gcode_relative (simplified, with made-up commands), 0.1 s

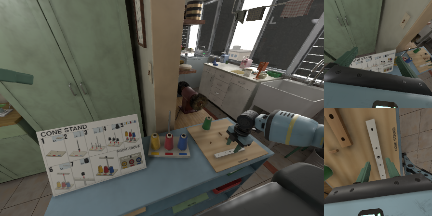R 374 -529 65, 0 -1 -100, -100 2 0, 43. L 436 233 531, 78 -34 -53, -43 -90 -5, 110. Base. Head -17 34. Camera 122 -26 603, 79 -24 -56, -29 -96 0

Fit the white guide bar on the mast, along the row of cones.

G4 P0
